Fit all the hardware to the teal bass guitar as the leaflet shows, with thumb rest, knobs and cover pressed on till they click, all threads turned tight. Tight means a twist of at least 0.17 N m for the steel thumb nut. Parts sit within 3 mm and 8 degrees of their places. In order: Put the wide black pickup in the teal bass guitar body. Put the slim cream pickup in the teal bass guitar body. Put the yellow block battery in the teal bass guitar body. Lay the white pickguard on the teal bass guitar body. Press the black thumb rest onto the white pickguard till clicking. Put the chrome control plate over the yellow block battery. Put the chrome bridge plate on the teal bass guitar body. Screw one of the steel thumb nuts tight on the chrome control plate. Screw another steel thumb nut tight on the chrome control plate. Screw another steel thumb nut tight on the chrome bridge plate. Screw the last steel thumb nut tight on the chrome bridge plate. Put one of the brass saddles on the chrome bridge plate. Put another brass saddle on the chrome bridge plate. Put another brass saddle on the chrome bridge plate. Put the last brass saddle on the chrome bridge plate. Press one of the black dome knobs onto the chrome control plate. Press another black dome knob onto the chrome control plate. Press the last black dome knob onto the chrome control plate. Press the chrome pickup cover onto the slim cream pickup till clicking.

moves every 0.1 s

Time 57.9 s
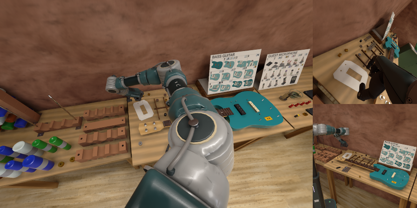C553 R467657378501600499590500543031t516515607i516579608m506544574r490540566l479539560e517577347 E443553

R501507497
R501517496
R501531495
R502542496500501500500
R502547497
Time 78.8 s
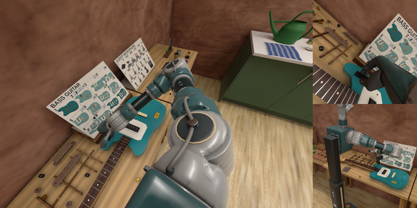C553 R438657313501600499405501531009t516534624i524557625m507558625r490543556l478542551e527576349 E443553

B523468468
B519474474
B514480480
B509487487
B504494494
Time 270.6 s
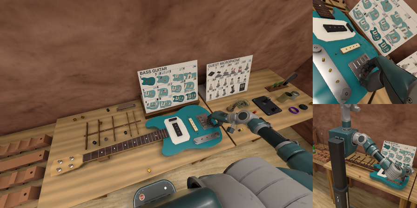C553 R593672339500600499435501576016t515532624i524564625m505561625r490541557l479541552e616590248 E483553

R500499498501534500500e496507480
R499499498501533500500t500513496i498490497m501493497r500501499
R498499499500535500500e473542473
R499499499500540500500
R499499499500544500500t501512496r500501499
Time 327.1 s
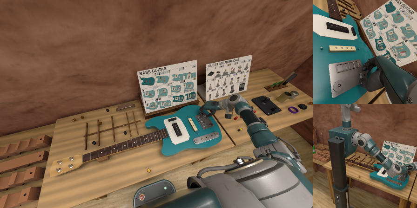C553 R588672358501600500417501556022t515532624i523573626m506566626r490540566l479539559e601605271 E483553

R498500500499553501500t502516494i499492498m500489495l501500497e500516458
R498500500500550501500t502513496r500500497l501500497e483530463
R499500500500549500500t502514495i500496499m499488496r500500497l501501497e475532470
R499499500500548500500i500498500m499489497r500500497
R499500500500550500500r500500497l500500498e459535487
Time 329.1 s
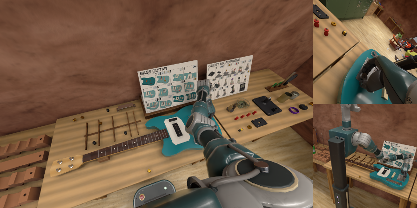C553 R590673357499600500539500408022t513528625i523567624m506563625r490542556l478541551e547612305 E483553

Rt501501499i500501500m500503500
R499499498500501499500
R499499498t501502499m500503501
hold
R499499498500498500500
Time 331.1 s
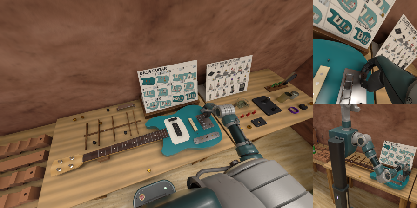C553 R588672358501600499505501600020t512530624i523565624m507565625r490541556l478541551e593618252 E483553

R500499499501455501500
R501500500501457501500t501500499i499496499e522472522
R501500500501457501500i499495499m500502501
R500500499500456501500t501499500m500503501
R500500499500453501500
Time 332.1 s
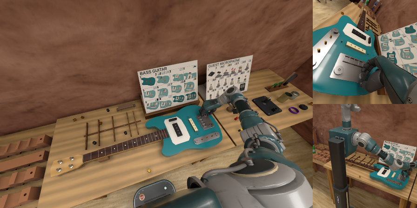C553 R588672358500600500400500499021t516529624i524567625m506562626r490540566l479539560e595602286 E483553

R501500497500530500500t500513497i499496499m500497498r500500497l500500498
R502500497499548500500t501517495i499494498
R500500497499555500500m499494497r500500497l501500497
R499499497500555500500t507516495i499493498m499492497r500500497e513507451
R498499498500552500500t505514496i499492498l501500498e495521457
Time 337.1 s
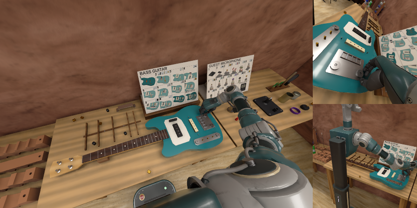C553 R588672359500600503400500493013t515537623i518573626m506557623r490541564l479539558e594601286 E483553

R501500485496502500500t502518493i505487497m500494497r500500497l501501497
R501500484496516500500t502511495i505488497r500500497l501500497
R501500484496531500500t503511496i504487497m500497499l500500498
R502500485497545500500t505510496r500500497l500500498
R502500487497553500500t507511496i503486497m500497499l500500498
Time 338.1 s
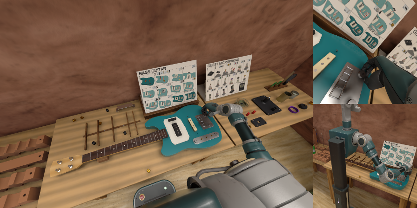C553 R588672358500600499472501596001t507545620i524568625m506554622r490541557l478541552e596615253 E483553

R494499498500550500500t510511496i498488497m500495498l500501499e455536490
R494499499500553500500m500495498r499501499
R495499500500556500500
R495499500499558500500
R495499500499559500500t511508498i497489497m500496499
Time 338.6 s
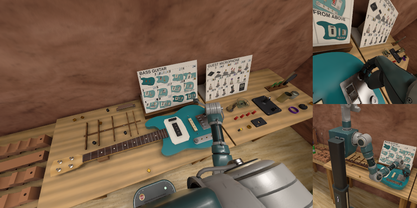C553 R589672358500600500564500577000t507548619i524568625m506555623r490543556l478542551e567632256 E483553

R494500500499559500500t509504499m500495498e451505542
R494500501499558499500t504485505i500499500m500504501r500500502l501499502e458496549
R496500503500558499500t505482507i501497502r500498507l501498506e459489556
R495500504500559499500t507481507e465481559
R495501504499559499500t510482506l500499504
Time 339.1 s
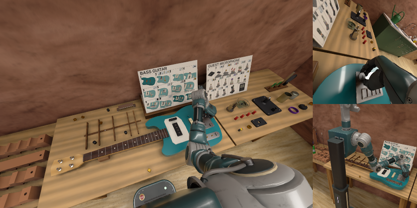C553 R590672357499600500598501480010t504536623i524563626m506559625r490541562l479540556e545630281 E483553

R498501503499559500500t514489503i499496499r500500502
R499501500499556500500t516496501i498494498r500500502l500500502
R497501498499542500500t513499500i497492497
R495500497500520500500t502505499m500497500r500500502l501500502
Rt494508498i497492497
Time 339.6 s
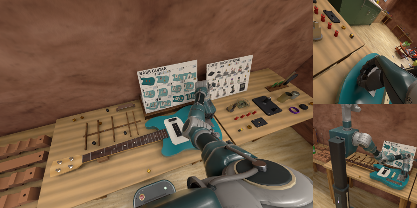C553 R590672357500600500555500416020t522527626i526562626m506561625r490541565l478539559e543615301 E483553

Rt493507499
R498498498500500500500t496506498i497493498m500498499
Rt498515495i497490497m500494497r500500498l500500498
Rt499523492i497487496m500490495r500500497
Rt500524492i497485495m499489495l501500497
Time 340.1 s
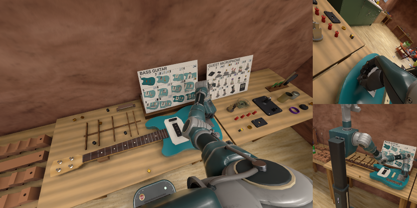C553 R591672357501600500555500417012t520534624i525560626m507560625r490541563l479539558e543616301 E483553

Rt499522492m499489495r500500497
Rt497516494i498494498l501500498
Rt497505498i499500500m500495498r500500499l500501500
Rt498497501i501503501m501500500r500500502l499500501
Rt498497501i501504501m501501500r500500502
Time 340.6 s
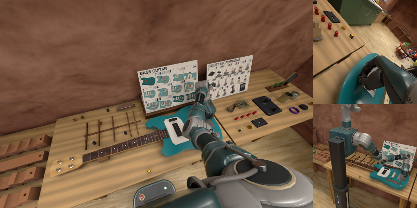C553 R591672357501600500555500417007t524536624i523554624m506561625r490541562l479540556e543616301 E483553

Rt498497500i501504500m501502500
Rt497497500i500503500m500502500
Rt497495500i500504500m500504500
Rt493490501i500509501m500506500r500500501l501500501
Rt490490500i500509501r500500502l501500502
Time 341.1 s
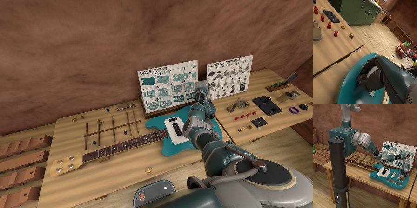C553 R591672357501600500555500416024t520527624i524564625m507567625r490541564l478539558e544615301 E483553

Rt490491500i500507501
Rt496499500r500500502
Rt500502500l500500501
hold
R498499498
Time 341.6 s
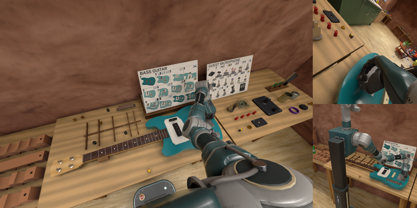C553 R591672357501600500555500416029t514524624i524568625m507569625r490541566l478539559e544615302 E483553

R494500497500498501500
R494500497500486501500
R497500498500470500500i500499500m500499500
R498500498500464500500t500506500i500495500m500495500
R499500498501468500500t500510500i500495500
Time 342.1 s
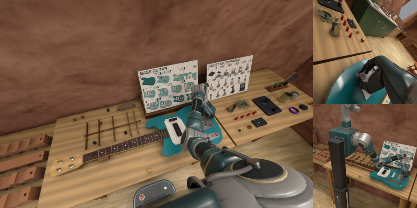C553 R590672357500600500580500440026t515526624i524567626m507567625r490541566l478539560e542623293 E483553

R499500499501479500500t500504500i500494500m500495500
R499500499500491500500t500499500i500497500m500495500
Rt500506498i499496499m499497499
Rt501516495i499492497m499494497r500500497l501500498
R499500499500507500500t502525491i498488495m499491495
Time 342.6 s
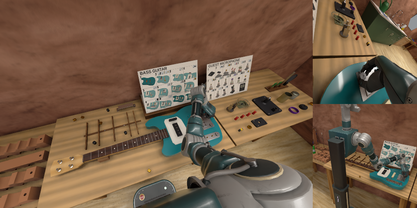C553 R589672357500600500590500456017t515530624i524563625m506561624r490541564l479539558e542626288 E483553

R499500499500517500500i498488496r500500497l501501497
R500499499500523500500i498487496r500500497
R500499498500525500500t504522492l501500498
R500499498500526500500r500500497l500500498
R499499498500526500500
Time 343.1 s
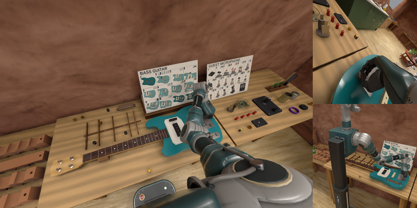C553 R590672357500600500566500425015t512531623i524562625m506560624r490540561l479540555e542619298 E483553

R500499498500525500500t506518494i498491497m500494498r500500497l500500498
R500499498500523500500t507515496i498492498m500496499l500501498
R500499498500516500500t507517495i498491497m500495498r500501497l500501498
R500499498500507500500t507520493i497490496m500493497l500501498
Rt506523492i497488496
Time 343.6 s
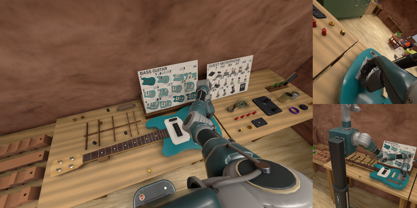C553 R589672357500600500538500407015t513531624i524562625m506560624r490541557l478541552e544612305 E483553

Rm500493497r500501499l500501499
Rt506521493i498489497
Rt503510498i499495499m500497499
Rt500499500i500500499m500501500r500499500l500499500
Rt500499500i500501500
Rt500499500i500502500m500502500
Rt501499500i500503500m500503500
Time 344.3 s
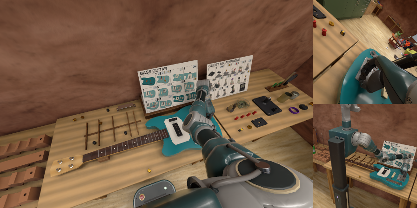C553 R590672357500600500538500407020t513528624i523564625m506562624r490541556l478541551e545612306 E483553

Rt501497500i500504500m500504500
Rt501497499i500504500
hold
Rt500499500
hold
R499500499500492500500
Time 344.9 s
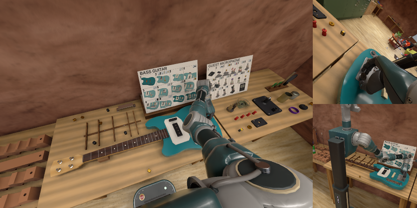C553 R590672357500600500538500407027t513525624i523568625m506565624r490541556l478541551e544612306 E483553

R499499499500481500500
R499499498500470500500
R499500498501462500500t502501500m500501501r500499506l501499505
R499500498501462500500t502505500i500494500m500497501r500499510l501498508
R499499498500468500500i500491501
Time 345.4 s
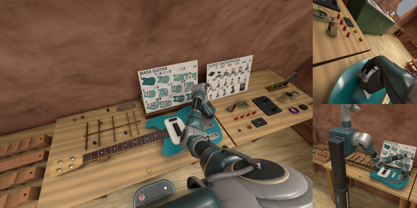C553 R590672357500600500576500435027t514525624i523568625m506566625r491540560l478540554e541623292 E483553

R499499499500479500500i500496500m500495500
Rt500499500i500497500m500498500
Rt501509498i499495498m500496498r500501499l500500499
Rt501518495i499491497m500493497r500500497l501500498
R499500499500507500500t502523492i498488495m500491495l501500497
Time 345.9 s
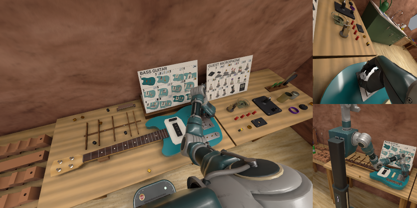C553 R589672357500600500590500456017t515530624i523563626m506560625r490540565l479539558e541626288 E483553

R499500499500516500500t502520493r500500497
R500500499500523500500t502515496i499490498m499493498r500500497l501500497
R500499499500525500500i499491498m499493498r500500497
R500499498500526500500t504517495i499490497m499492497r500500497l500500498
R499500498500526500500t505518494r499500497l500500498
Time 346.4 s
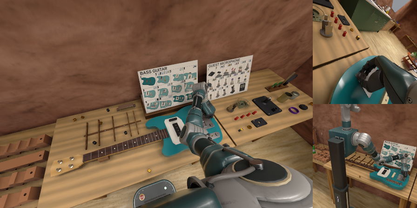C553 R590672357500600500566500425016t513530624i524561625m506560625r491540560l480539554e541619298 E483553

R499500499500525500500t505516495i498492497m500493497l500501498
R500500499500524500500t505518494i498491497m500493497r500501498
R500500498500517500500t505520493i498489496m500492496l500501499
Rt505522492i498488496m500490496r500501499l500501499
Rt506523492r499501499
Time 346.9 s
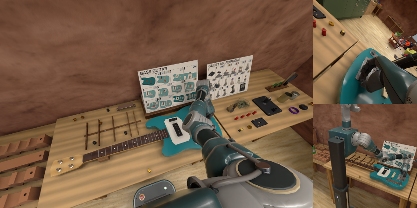C553 R589672357500600500537500407015t514531624i524561625m506560624r490541558l479540552e544611306 E483553

Rl500501499
Rt505521493i498489496m499491496r500501499
Rt502510498i499495499m499496499
Rt499500500i500501500m500501500r500499501l500499501
Rt500499500r500499501
Rt500499500i500502500m501502500
Rt501499500i500503500m500502500
Rt501497500i500505500m500504500
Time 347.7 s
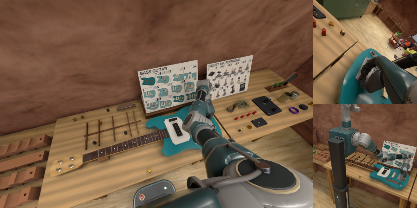C553 R590672357500600500538500407020t513527624i524563625m507562625r490541558l478540552e544611306 E483553

Rt502496500i500507500m500506500r500500502l501499503
Ri500508501r500501505
Rt501499500
R499499499i499505501m500502500r500500503l500500502
R499499499500490501500r500500502
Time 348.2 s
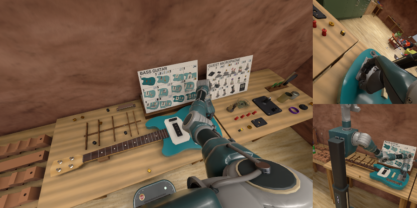C553 R590672357500600500539500408030t515524624i523571625m507569625r490541563l479539556e544611306 E483553

R499500499500476501500r500500502l500500502
R499500498501462500500r500500502
R499500498501452500500i501500500l500500502
R499500498501448500500i501499500r500499502e503533451
R499500499501447500500i501498500l500500502
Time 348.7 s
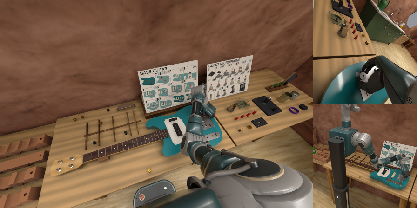C553 R590672357499600500593500462031t515524624i524572626m507569625r490540565l478539558e542625288 E483553

R500499499501446499500i500498500e532524446
R499499499501446500500i500498500l501500501e546517447
R499500498501447500500
R499499499501447501500i500498500e545502456
R499499499501452501500t500506500i500494500m500494500
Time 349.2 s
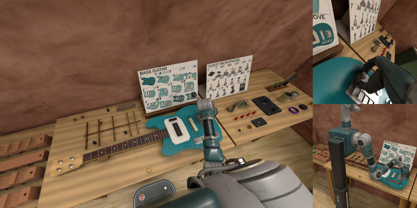C553 R589672358500600499583500556030t515525624i524570626m507569625r490540566l479539560e561633262 E483553

R499499499502460500500i500498499m500495500
R498499499502475500500t500509498i499493498m499497499r500500499l500500499
R498499499501489501500t501515495i498489497m499496498r500500497l500500497
Rt501517494i498487497m499494497
R500499499500501500500t501509497i499494499m500496498r500500497l501500497
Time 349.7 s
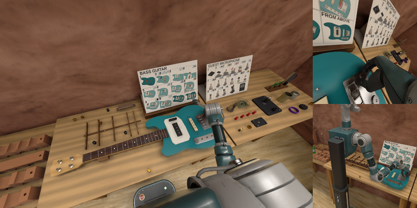C553 R588672358500600500561500579017t516533623i523565625m506565624r490540563l479539557e572631254 E483553

R500499499500511500500t501511497i499492498m500493498r500500497l501501498
R500499500500525500500t501512496i499491498l501501498
R500499499499539500500t501513496m500492498r500500497l500500498e465506527
R500499499499549500500t503516495i499491498l500500498
R500499499499554500500t503517494i499490497m500492497r500500497l500500498
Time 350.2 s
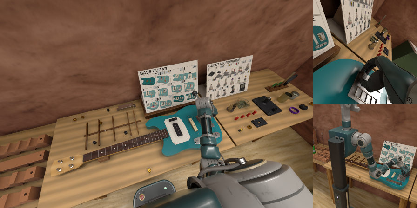C553 R589672358499600501596501528016t513532623i524563625m506563624r491540559l479540553e558633265 E483553

R500499498499555499500t505520493i498490497l500501498
R500499498499550499500m500491496r499501498e476484548
R500499498499542500500t508520493l500501499
R500499498499534500500i498490497m500492497l500501499
R500499499499528500500t511520493m500494498r500501499
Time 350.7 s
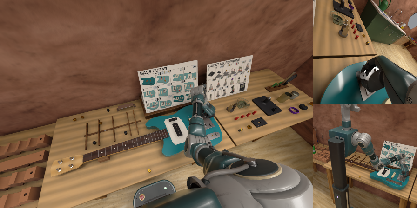C553 R589672357500600500589500455013t509533623i524562625m506560623r490541557l478541552e545626287 E483553

R500499500500525500500
R501499499500525500500t513520493i497490496r500502499
R501499499500526500500
R501499500500526500500t516520493i497489496
R502499501500525500500
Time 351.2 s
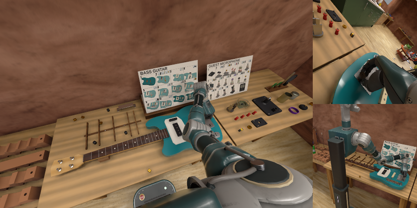C553 R589673357500600499555500417009t509536622i523563624m506558623r490543556l478542551e545617300 E483553

R503499501501524500500
R504499501501517500500t508519494i498487497m499495499
hold
R504499500501502500500
Rt511518494i498486496m500495498
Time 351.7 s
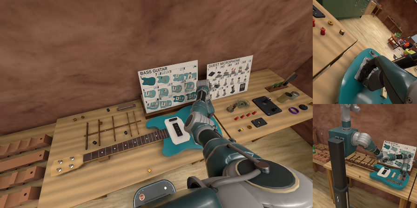C553 R589672357500600499537499407005t505538622i524561625m505555622r490543556l478542551e547612306 E483553

Rt511516495i498488497m500497499
Rt511512497i499491498m500499500r500500501l500500501
Rt510500500i499499499m501507501r500499502l501498503
Rt510490502i500506499m501513502r500499505l501497505
Rt510487502i500508499m501513502r500498508l500499504
Rt512487502i500508500m500509501l500499503
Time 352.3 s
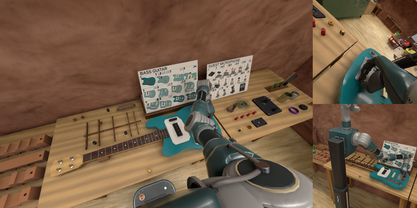C553 R590673357500600500537500407026t513526624i524567625m506567625r490541563l478539556e547612305 E483553

Rt508493501i500504501m500503501r500499505
Rt503498501l500500502
Rt499501500l500500502
R498500498500491500500t497503500
R499500499500480500500l501500502
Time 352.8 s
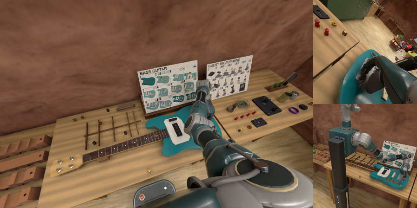C553 R589672357500600500545500411030t516524625i524570626m506569626r490540566l478539559e546613304 E483553

R499500498501470500500i499500500
R500500499501462500500t500502500i499499500m500498500
R499500498501462500500t500506500i500495500m500495500
R499500499501467500500m500495500
R499500499500479500500t500505500i501494500m500494500
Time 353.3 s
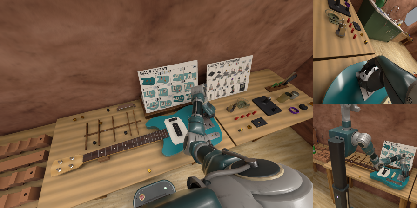C553 R589672357500600500588500453021t516529625i524565626m506564626r490540566l479539560e544625289 E483553

R500500499500491500500t499500500i500494500m500495500
Rt499503499i500498499m500499499
Rt500513496i499496498m500496497r500500498l500500499
R499500499500508500500t501523493i499492497m500493496r500500497l500500497
R500500498500517500500t502526491i498489497m499489496r500500497
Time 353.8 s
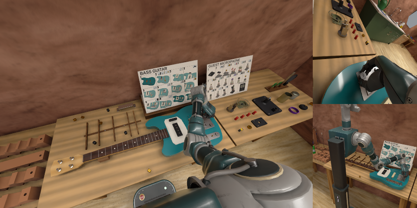C553 R589672357499600500588501453017t515530624i524563625m506562625r490540565l479539559e544626288 E483553

R500499498500523499500m499489496r500500497l501500497
R500499498500525499500r500500497
R500500498500526500500t505524491i498489496r500500497l501501498
R500500497500526501500r500500497l500500498
R499499497499525500500
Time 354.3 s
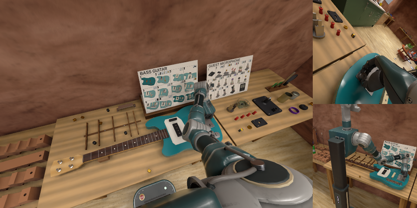C553 R590672357500600501555501417014t509532624i525561625m506561625r490540560l479540554e544617299 E483553

R499499497499524500500t511524491i497492497r500501497l500500498
R499499497500518500500
Rt513523492i498490497l500501498
Rt514523492r499501498
hold
